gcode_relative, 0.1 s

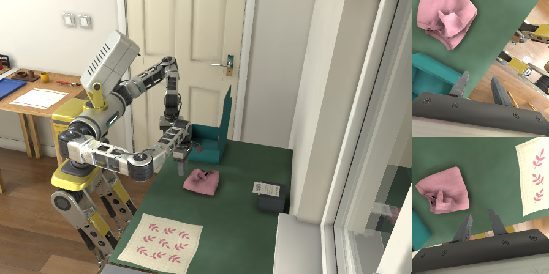R 420 6 149, 4 0 -100, -9 -100 -1, 38. L 307 194 167, 0 0 -100, -94 -34 0, 50. Base. Camera 783 -1314 1124, -17 84 -51, 97 23 5

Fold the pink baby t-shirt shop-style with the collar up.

T1 G91 G1 X-3.5 Y-14.9 Z0.8 A0.0 B0.3 C0.4 S40.8
